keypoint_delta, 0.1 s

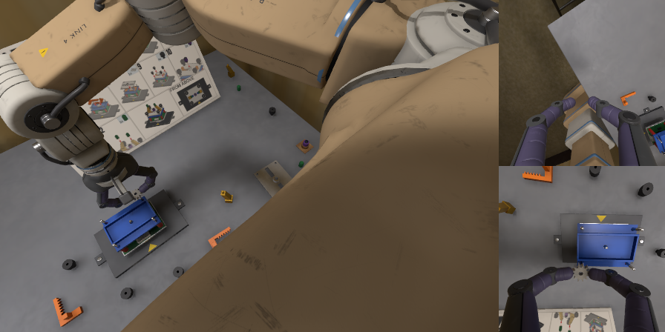R -256 504 213, 1 100 0, -78 0 -62, 20, tips 0 -20 131, 0 17 131. L -462 403 -223, 0 100 0, -22 0 97, 18, tips 0 18 146, 0 -17 146. Base. Head -54 60. Camera 620, 0 87 50, 100 0 0

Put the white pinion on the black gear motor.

R476503465487501491510500511t500507496i500489494 L500500500t500499500i500500500 E501500
